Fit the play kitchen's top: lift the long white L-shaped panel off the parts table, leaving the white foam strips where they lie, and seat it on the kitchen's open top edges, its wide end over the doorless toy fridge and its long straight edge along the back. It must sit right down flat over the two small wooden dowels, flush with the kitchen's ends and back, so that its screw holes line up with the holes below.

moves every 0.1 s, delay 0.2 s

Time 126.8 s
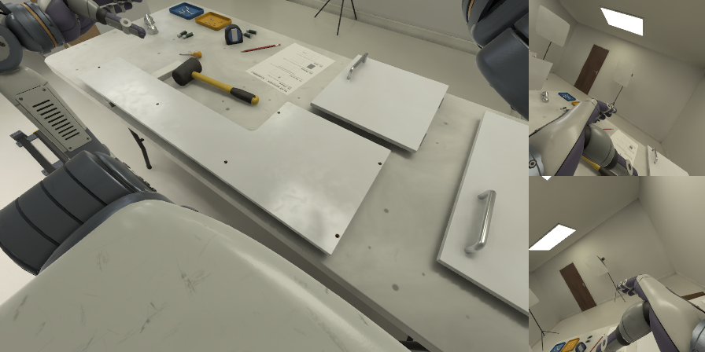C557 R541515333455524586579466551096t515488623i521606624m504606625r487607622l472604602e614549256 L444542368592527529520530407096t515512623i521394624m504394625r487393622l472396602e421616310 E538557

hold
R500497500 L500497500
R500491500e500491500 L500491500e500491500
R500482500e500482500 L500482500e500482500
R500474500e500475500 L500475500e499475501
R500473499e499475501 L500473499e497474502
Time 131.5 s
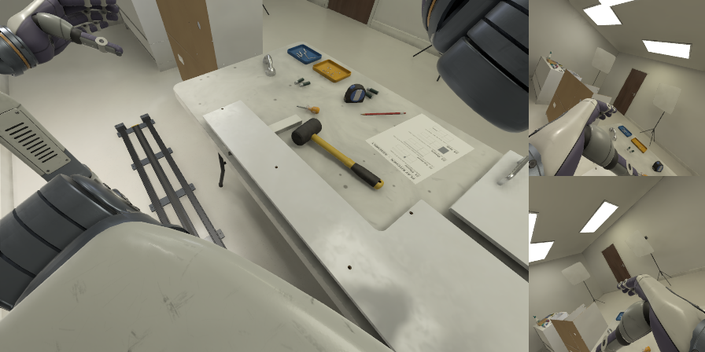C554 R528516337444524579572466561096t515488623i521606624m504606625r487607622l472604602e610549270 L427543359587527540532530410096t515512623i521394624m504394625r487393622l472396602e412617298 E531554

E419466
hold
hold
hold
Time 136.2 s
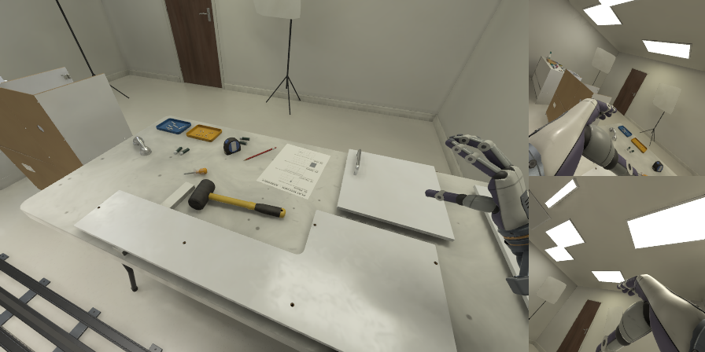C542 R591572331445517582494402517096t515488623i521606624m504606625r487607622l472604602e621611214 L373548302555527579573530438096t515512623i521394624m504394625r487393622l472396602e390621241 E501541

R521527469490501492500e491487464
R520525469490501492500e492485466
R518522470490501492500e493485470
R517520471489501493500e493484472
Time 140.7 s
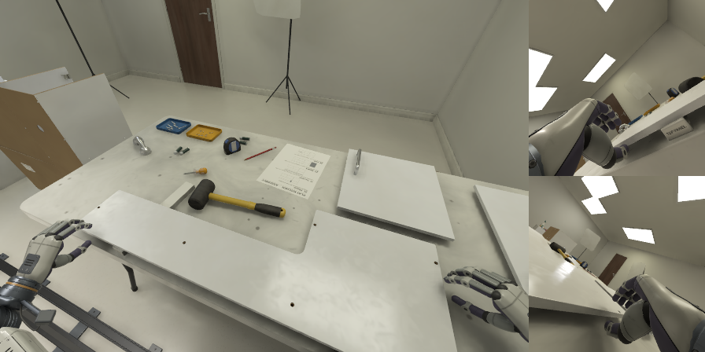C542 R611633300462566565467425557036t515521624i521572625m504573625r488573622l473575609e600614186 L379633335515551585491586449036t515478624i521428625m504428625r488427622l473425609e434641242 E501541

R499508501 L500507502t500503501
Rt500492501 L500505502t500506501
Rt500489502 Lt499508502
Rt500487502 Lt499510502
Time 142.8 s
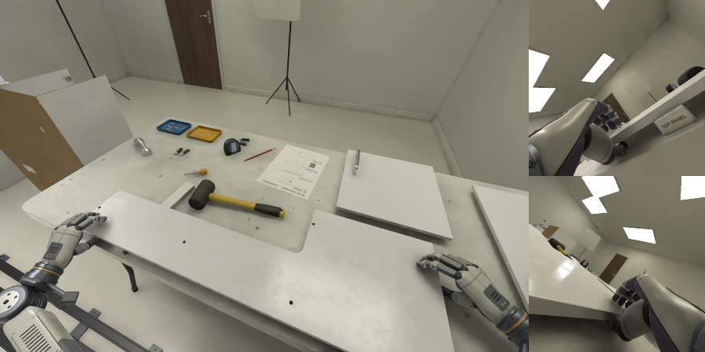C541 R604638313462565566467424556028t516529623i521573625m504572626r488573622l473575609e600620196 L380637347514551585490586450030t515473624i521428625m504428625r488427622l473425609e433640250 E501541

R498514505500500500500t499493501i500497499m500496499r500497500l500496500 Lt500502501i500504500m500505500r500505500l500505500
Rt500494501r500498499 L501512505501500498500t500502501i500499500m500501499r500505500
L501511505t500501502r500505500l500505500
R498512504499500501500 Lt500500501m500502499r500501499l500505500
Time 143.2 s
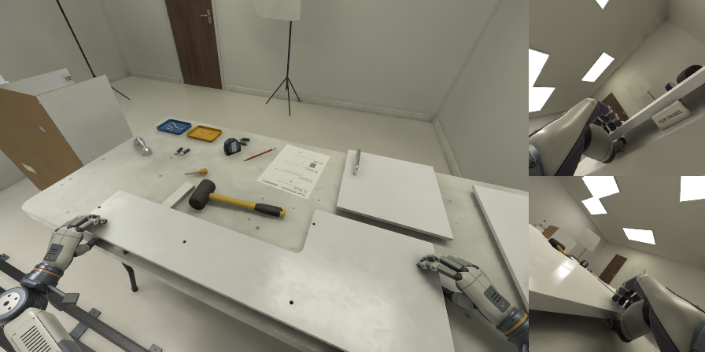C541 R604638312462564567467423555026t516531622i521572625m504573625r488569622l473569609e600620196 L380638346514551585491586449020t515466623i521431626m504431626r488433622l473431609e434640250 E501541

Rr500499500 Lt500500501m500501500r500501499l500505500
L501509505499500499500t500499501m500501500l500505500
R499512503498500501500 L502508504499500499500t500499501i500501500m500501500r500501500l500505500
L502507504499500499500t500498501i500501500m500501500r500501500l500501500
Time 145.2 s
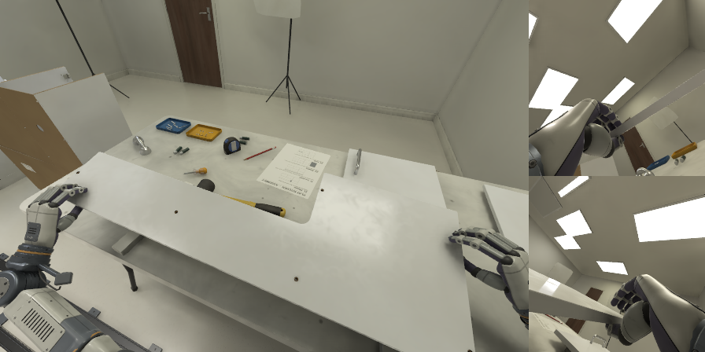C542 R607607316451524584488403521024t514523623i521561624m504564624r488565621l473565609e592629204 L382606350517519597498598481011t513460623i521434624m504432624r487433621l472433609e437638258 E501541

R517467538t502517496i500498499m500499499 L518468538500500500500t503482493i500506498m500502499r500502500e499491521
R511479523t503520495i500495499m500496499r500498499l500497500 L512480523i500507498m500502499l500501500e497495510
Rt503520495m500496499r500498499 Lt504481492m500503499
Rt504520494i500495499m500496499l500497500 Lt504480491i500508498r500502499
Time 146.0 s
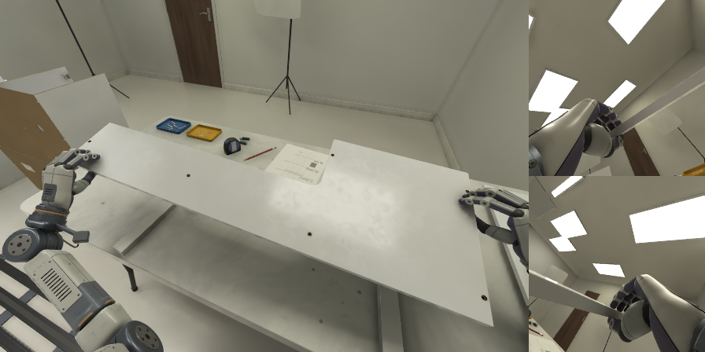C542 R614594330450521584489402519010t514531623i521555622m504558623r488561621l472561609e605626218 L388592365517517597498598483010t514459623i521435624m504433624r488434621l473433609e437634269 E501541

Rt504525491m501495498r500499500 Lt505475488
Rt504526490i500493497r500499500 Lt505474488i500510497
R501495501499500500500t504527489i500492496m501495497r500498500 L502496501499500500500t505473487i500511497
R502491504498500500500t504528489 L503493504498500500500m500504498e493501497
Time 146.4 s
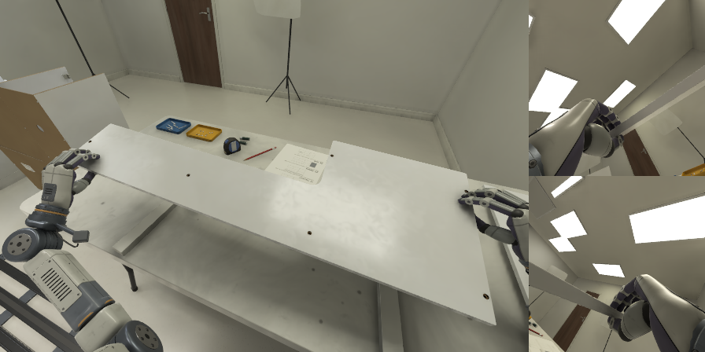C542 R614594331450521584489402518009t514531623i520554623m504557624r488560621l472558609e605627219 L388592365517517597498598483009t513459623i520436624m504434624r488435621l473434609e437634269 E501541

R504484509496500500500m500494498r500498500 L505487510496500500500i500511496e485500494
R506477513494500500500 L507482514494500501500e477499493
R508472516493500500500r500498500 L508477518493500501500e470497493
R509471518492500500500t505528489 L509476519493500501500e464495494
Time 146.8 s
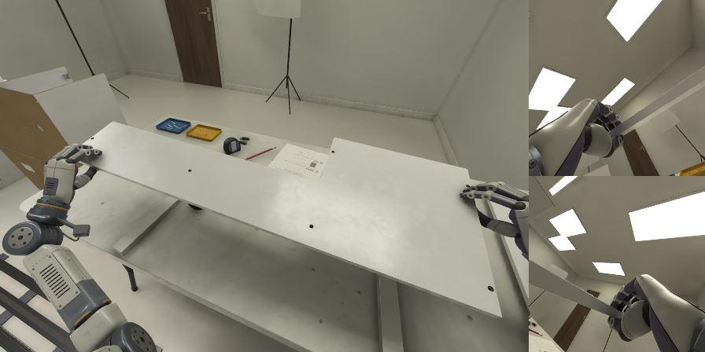C542 R615590333450523583490403521009t513532623i520554623m505557624r488559621l472558609e608625220 L389590368517521596498598479009t513459623i521436624m504434624r488435621l473434609e435634268 E501541

R509471519492500500500m500494497 L510476520493500501500e467491500
R509470519492501500500r500498499 L510476520493500500500
R509471518492501500500 L510475519493500500500
R508473517493501500500 L508476517494500501500
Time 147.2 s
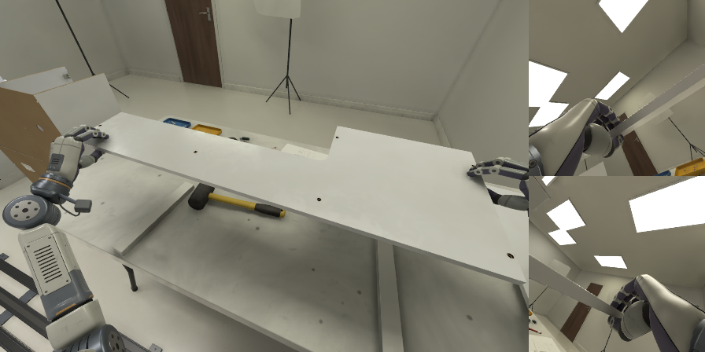C542 R619580341450531581490405531009t513531623i520554623m504557624r488558621l472558609e619616224 L393582377517531594497595469009t513459623i521436624m504435623r488435621l473434609e422632267 E501541

R506478512495501500500 L506481512495500501500
R504484508496501500500 L504486508
R502490503 L502492503498499500500
hold
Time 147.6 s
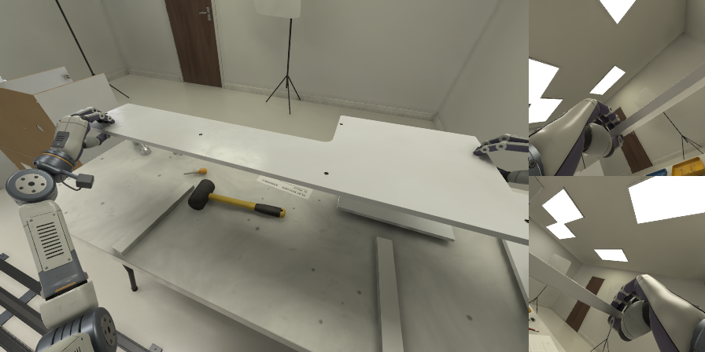C542 R621572347450538578490408538009t513532623i520554623m504557624r487558621l472558609e628605228 L396575383518538591496592462009t513459623i521436624m504435623r488435621l473434609e417627273 E501541

hold
hold
Lr499503499 B501501500
B502504500
Ri500492497 B504510500
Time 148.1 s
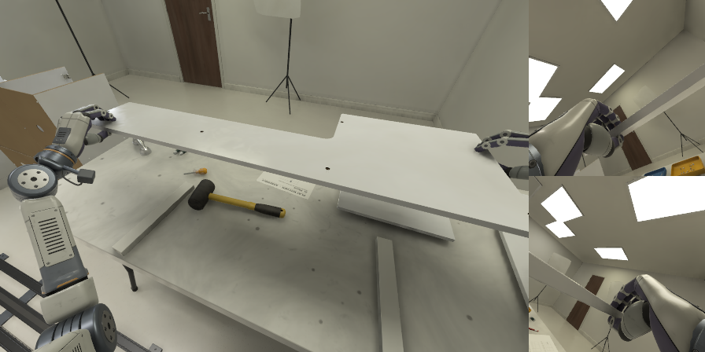C542 R622571348450538578491409539009t513532623i520554623m504557624r487558621l472558609e630603229 L396574384517539590497592461009t513459623i521436624m504435623r488435621l473434609e417626274 E501541

B506517500
Rr500499500 B509523500
B512528500
R499497499499500500500 B514534500
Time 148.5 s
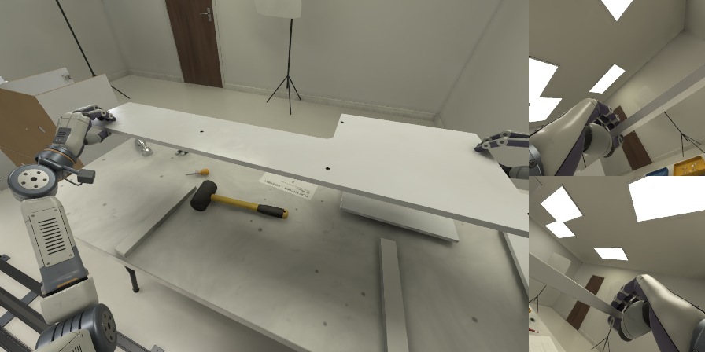C542 R622571348450538578491408539009t513532623i521554623m504557624r487558621l472558609e629603229 L396574384517539590496592461009t513459623i521436624m504435623r487435621l473434609e416626274 E501541

B515539500
Rr501498500 B517544500
B519548500
B522553500
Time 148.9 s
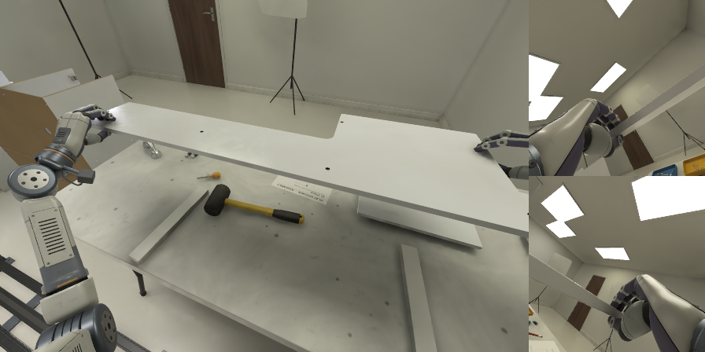C542 R622572348450538578491409540009t513532623i521554623m504557624r487558621l472558609e629603229 L396574384517539590496592461009t513459623i521436624m504435623r487435621l473434609e416626274 E501541

Rm500493497r500498499 B523558501
B524561501
B525563500
B527567500
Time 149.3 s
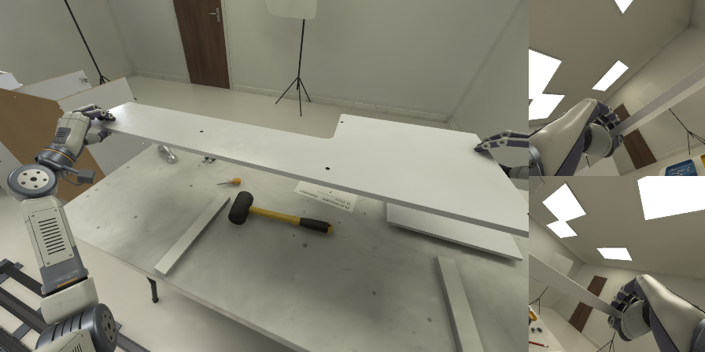C542 R622572348450538578491409540009t513532623i521554623m504557624r488558621l472558609e629603229 L396574384517539590496592461009t513459623i521436624m504435623r487435621l473434609e416626274 E501541

B528568500
B528570500
Lm500503500 B528572500
Rm500493496 B529573500
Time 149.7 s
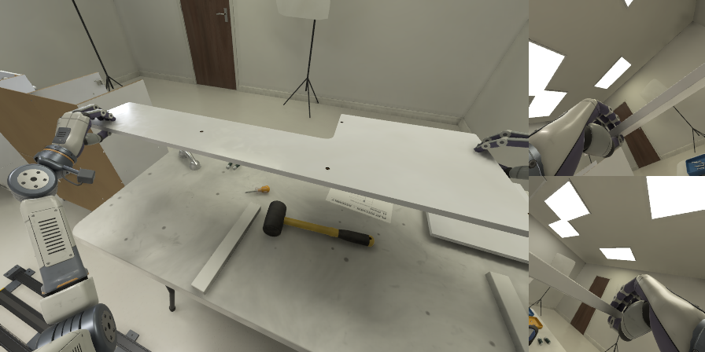C542 R622571348450538578491409539009t513531623i521554623m504557624r488557621l472558609e630603229 L396574384517539591497592461009t513459623i521436624m504435623r487435621l473434609e416626274 E501541

B529572501
Lm501503499 B529573500
B529571500
B529571500
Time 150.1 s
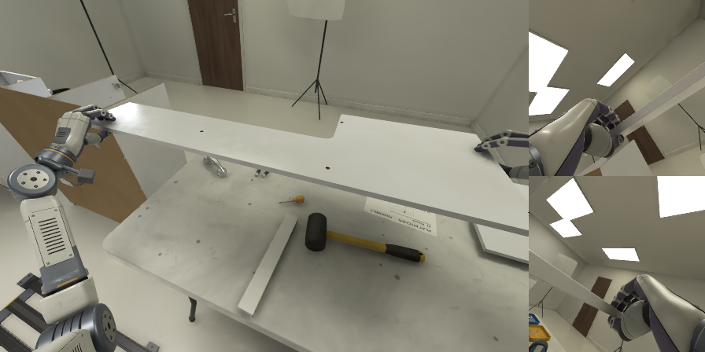C542 R622571348450538578491409539009t513531623i521554623m504557624r488557621l472558609e630603229 L396574384517539591497592461009t513459623i521436624m504435624r487435621l473434609e416626274 E501541

B527568501
B526566501
B526563500
B525560500
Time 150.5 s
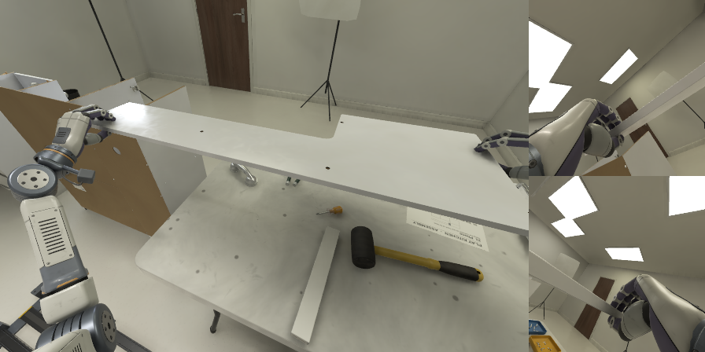C542 R622571348450539578491409539009t513531623i521554623m503557624r488557621l472558609e630603229 L396574384517539590497592461008t513459623i521436624m505435624r487435621l473434609e417626274 E501541

Lr501503499 B523557500
B521553500
B519548500
Li499510497 B517543500
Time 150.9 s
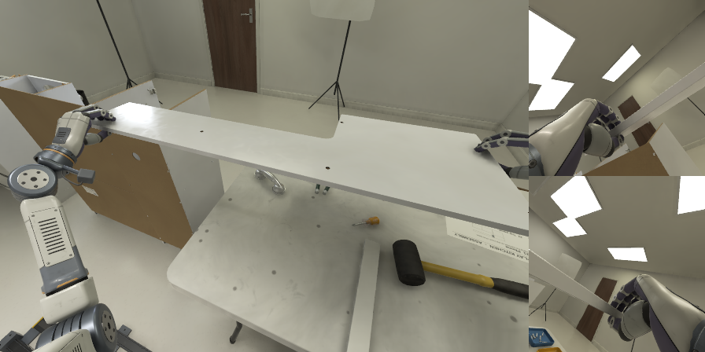C542 R622571348450539578491409540009t513531623i521554623m503557624r488557621l472558609e630603228 L396574384517539590497592461008t513459623i521436624m505435624r487435621l473434609e417626274 E501541

B516538500
B514533500
Rr500499500 B511528500
B508522500
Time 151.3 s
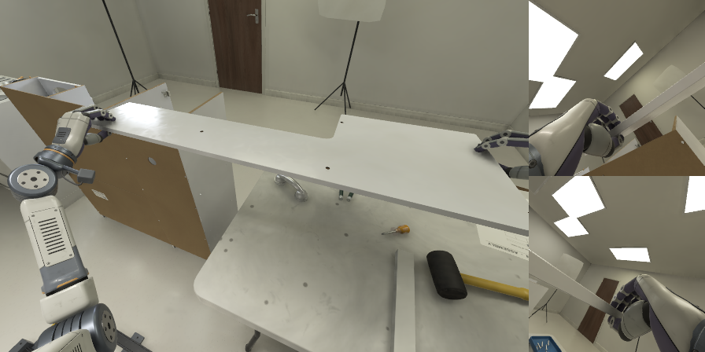C542 R622571348450538578491409539009t513531623i521554623m503557624r488557621l472558609e630603229 L396574384517539591497592461009t513459623i521436624m505435624r488435620l473434609e417626274 E501541

B506516500
Rr500498499 B504510500
hold
B502504500
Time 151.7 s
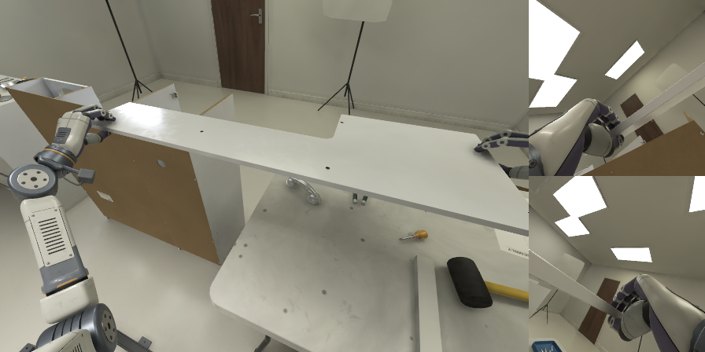C542 R622571348450539578491409539009t513531623i521554623m503557624r488558621l472558609e630603229 L396574384517539591497592461009t513459623i521436624m505435624r488436620l473434609e417626274 E501541

B503507500
Rr500499500 B506514500
Rt504528489 B508521501
B511527501
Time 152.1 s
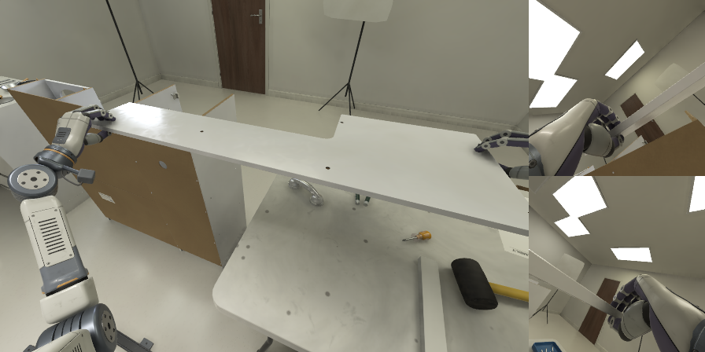C542 R622571348450538578491408539009t513531623i521554623m503557624r487557621l472558609e629603229 L396574384517539591496592461009t513459623i521436624m505435624r488436620l473434609e416626275 E501541

Rm501493496r500498499 B513532500
B515537500
B517543500
Li500510497 B519547500
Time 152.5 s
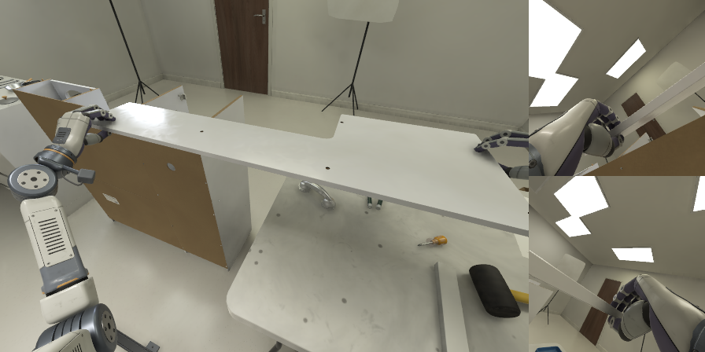C542 R622571348450538578491409539009t513531623i521554623m503557623r487558621l472558609e630603229 L396574384517539591497592461009t513459623i521436624m505435624r488436620l473434609e417626274 E501541

B521552500
B523556501
B524560501
Lm499503498 B525562500
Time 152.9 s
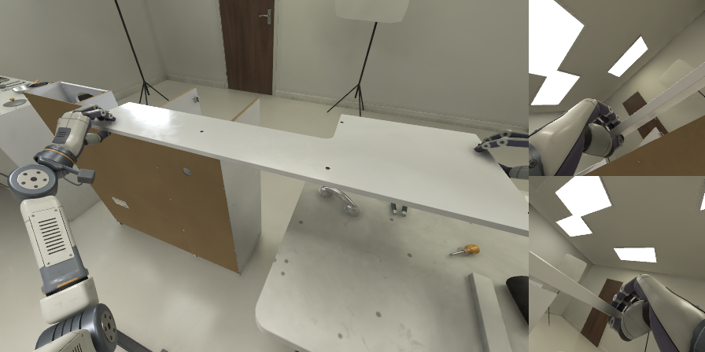C542 R622571348450538578491409539009t513531623i521554623m504557623r487557621l472558609e630603229 L396574384517539591497592461009t513459623i521436624m505435624r488436620l473434609e416626274 E501541

B527565500
B528568500
B528570501
B529572500
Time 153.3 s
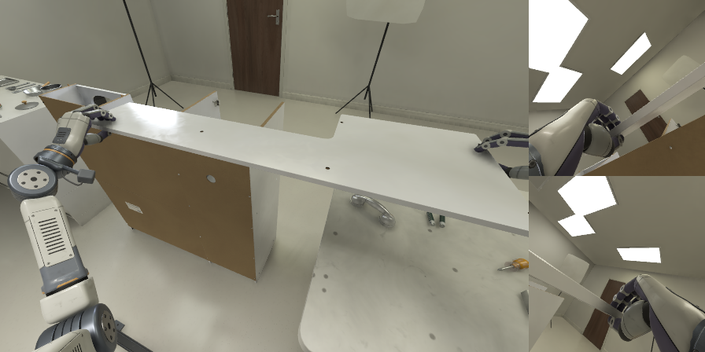C542 R622571348450538578491408539009t513531623i521554623m504557623r487557621l472558609e630603229 L396574384517539591496592461009t513459623i521436624m504435623r488436620l473434609e416626275 E501541

B529572500
B530573500
Lt505474487 B530572501
B529571501
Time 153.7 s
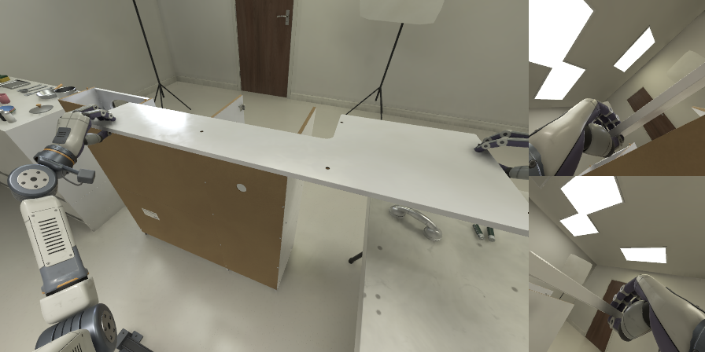C542 R622571348450538578491409539009t513531623i521554623m504557623r487557621l472558609e630603229 L396574384517539591497592461008t513459623i521436624m504435623r488436620l473434609e417626274 E501541

B528571501
B528569500
B528567500
B526564500
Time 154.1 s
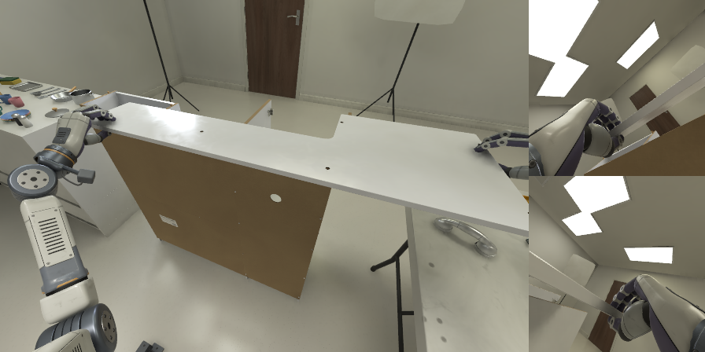C542 R622571348450538578491409539009t513531623i521554623m504557623r487557621l472558609e630603229 L396574384517539590497592461008t513459623i521436624m504435623r488436620l473434609e417626274 E501541

B525561500
B524557500
B522553501
L501497498m501503500 B519549501
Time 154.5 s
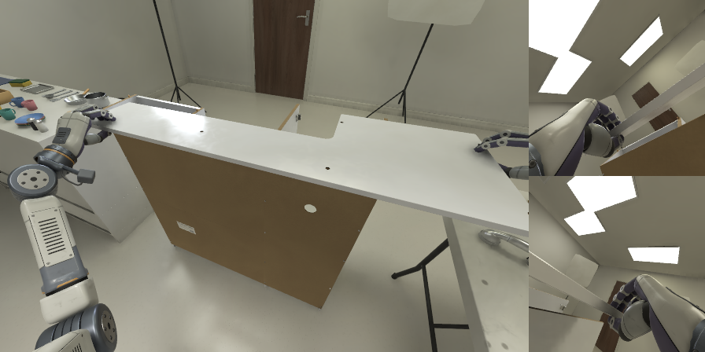C542 R622571348450539578491409540009t513531623i521554623m504557623r487557621l472558609e630603229 L396574384517539590497592461008t513459623i521436624m504435623r488436620l473434609e417626274 E501541

B518544500
B516539500
Lm500503499 B514534500
B512528500
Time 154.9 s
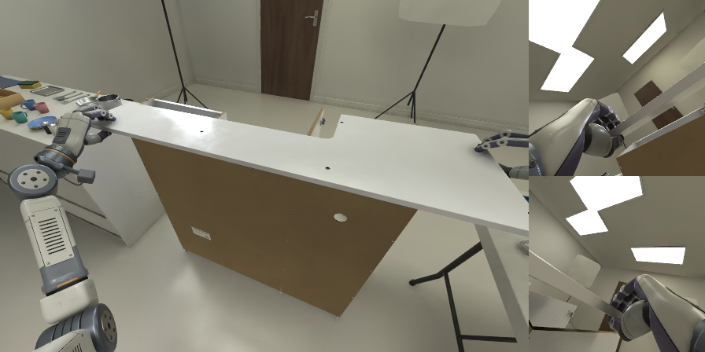C542 R622571348450539578491409539009t513531623i521554623m504557623r487557621l472558609e630603229 L396574384517539591497592461008t513459623i521436624m504435624r488436620l473434609e417626274 E501541

B510522500
B506517500
B504511500
Lt504474488
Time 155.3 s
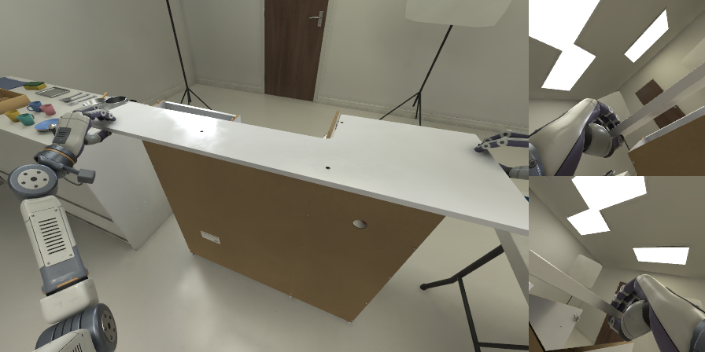C542 R622571348450539578491409540009t513531623i521554623m504557623r487557621l472558609e630603228 L396574384517539590497592461008t513459623i521436624m504435624r488436620l473434609e417626274 E501541

hold
hold
hold
hold
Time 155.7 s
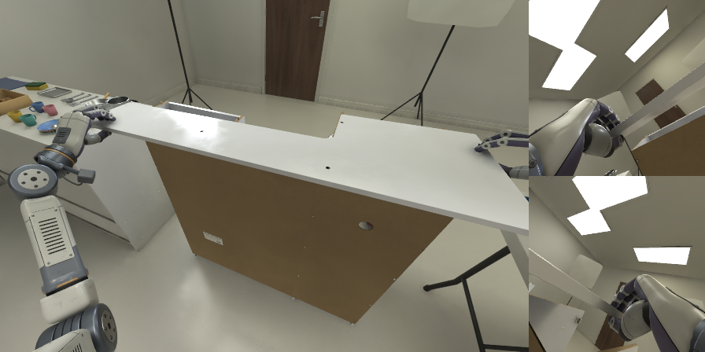C542 R622571348450539578491409540009t513531623i521554623m504557623r487557621l472558609e630603228 L396574384517539591497592461008t513459623i521436624m504435624r488436620l473434609e417626274 E501541

hold
hold
Rm500494497
hold
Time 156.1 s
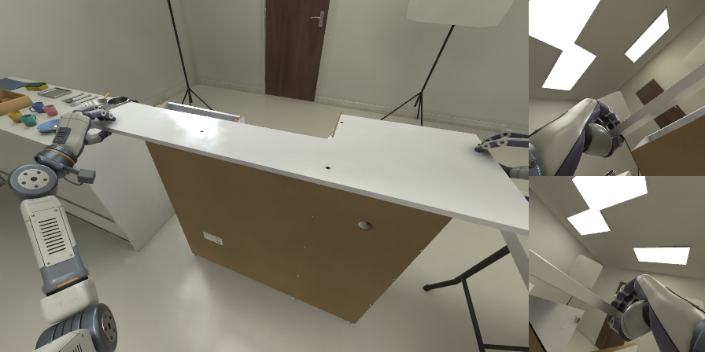C542 R622571348450538578491409539009t513531623i521554623m504557623r487557621l472558609e630603229 L396574384517539591497592461008t513459623i521436624m504435624r488436620l473434609e417626274 E501541

hold
R503498504501500500500 L503498502
R508499512 L507498508501500500500
R515501524501499500500m501494497 L514498517502499500500
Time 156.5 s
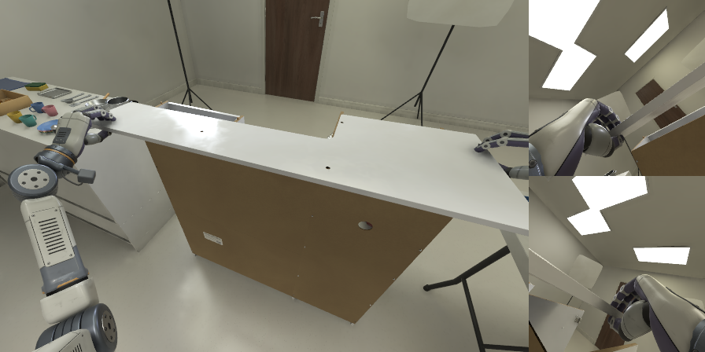C542 R622571348450538578491409539009t513531623i521554623m503557623r487557621l472558609e630603229 L396574384517539591497592461008t513459623i521436624m504435624r488436620l473434609e417626274 E501541

R521502533501499500500 L519498524502498500500
R524503540502499500500 L523498528502498500500
R526503542502499500500 L524498530502499501500
R525503541502499500500e492489557 L523499529502499501500
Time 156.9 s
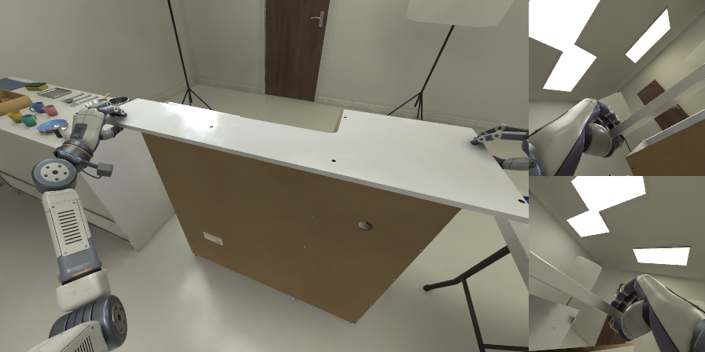C542 R628573359449536578491407537009t513531623i521554623m504557623r487557621l472558609e630602239 L402574392515537592497593463009t513459623i521436624m504435624r488436620l473434609e420625278 E501541

R523504538501499500500 L521500528502499500500
R518507533501499500500 L517505524502498500500e502493510
R514509526 L513508521
R508510518 L508512515
